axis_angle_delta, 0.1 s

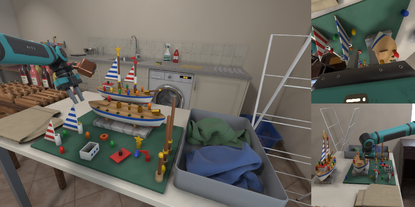R 765 261 147, 2 -46 -89, 100 3 1, 28. Base. Camera 276 -338 443, 86 33 -40, 38 -92 5

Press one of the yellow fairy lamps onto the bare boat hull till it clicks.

position: -2.3 0.3 -4.9; rotation: -0.24 0.04 -0.97 9.5
base: 0.0 0.0 0.0
